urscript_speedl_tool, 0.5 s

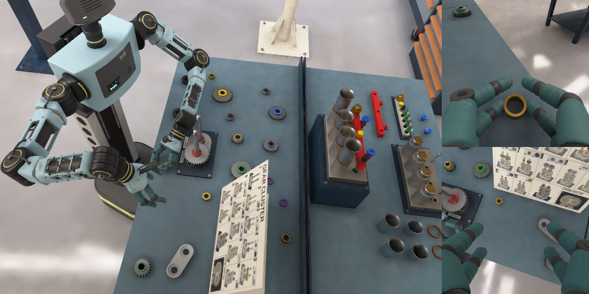R -172 949 471, 49 87 10, 20 1 -98, 79, tips 19 -48 131, 19 48 131, -19 48 131, -19 -48 131. L -218 1224 712, -48 51 -72, -83 0 55, 10, tips 19 15 129, 19 -11 128, -19 -21 131, -19 21 131. Base. Camera 2113, 3 83 55, 100 -3 0

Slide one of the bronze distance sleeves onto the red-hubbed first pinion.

speedl(in_tool([0.000, 0.000, 0.000, 0.00, 0.00, 0.00]), a=5) # right
rq_move(73) # right
set_thumb([0.000, 0.000, 0.000]) # right
set_index([0.000, 0.000, 0.000]) # right
set_middle([0.000, 0.000, 0.000]) # right
set_ring([0.000, 0.000, 0.000]) # right
speedl(in_tool([0.126, -0.022, -0.144, 0.17, 0.00, -0.12]), a=5) # left
rq_move(233) # left
set_thumb([0.000, 0.000, 0.000]) # left
set_index([0.000, 0.000, 0.000]) # left
set_middle([0.000, 0.000, 0.000]) # left
set_ring([0.000, 0.000, 0.000]) # left
set_base([0.000, 0.000, 0.000])
